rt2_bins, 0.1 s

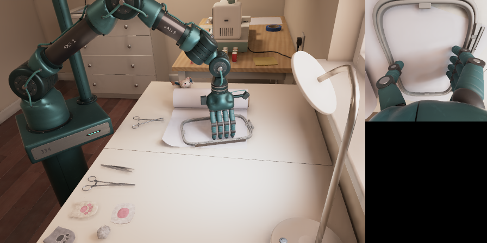R 412 538 21, 0 0 -100, 89 -46 0, 105, tips 0 -62 145, 35 60 147, 12 61 147, -12 60 147, -35 60 147. Camera 1150 -55 634, -73 43 -53, 54 84 -7

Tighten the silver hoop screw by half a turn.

0 128 128 134 128 128 126 73 128 131 128 128 125 128 128 125 128 128 125 128 128 125 128
